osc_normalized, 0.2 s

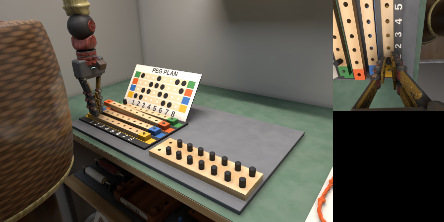R 399 30 60, 0 -1 -100, -97 26 0, 11. Camera -222 -580 386, 81 43 -39, 45 -89 -6

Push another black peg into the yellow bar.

[0.000, 0.000, 0.000, 0.000, 0.000, 0.000, 0.60]
